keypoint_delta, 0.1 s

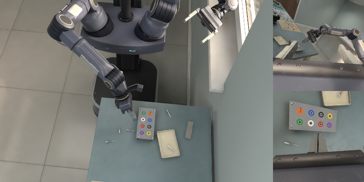R 13 1323 660, 38 86 -34, 4 -38 -92, 1. L 280 1078 962, -74 7 -67, -63 -41 66, 110. Camera 1396, 2 86 51, 100 -2 0

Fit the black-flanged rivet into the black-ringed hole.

R507504492533485504522486495 L500500500500500500500500500
